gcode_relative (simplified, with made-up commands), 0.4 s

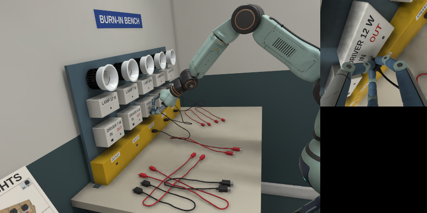R 694 -96 962, 80 0 -60, -60 1 -80, 8, tips 0 -5 142, 14 4 146, -15 5 145. Base. Camera 180 926 1298, 41 -87 -27, -91 -39 -13

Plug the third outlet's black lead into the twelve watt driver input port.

G91 G1 X11.4 Y0.1 Z-1.4 A0.0 B0.0 C0.0 S12.6
